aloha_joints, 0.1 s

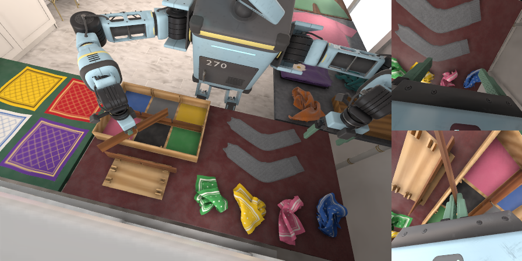R joints 117 62 -101 107 90 -83 83, 474 -338 145, 1 1 -100, -63 -78 -1, 4. L joints 144 80 -108 122 -78 99 -137, 374 396 260, -1 1 -100, -1 100 1, 110. Torso joints 443. Base. Camera 785 -43 793, -51 -4 -86, -22 97 9
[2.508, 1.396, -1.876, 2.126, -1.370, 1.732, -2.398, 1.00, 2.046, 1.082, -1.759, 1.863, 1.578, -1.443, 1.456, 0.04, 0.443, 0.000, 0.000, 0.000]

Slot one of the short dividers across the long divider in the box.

[2.511, 1.397, -1.874, 2.127, -1.368, 1.735, -2.397, 1.00, 2.063, 1.146, -1.772, 1.948, 1.571, -1.445, 1.338, 0.00, 0.443, 0.000, 0.000, 0.000]
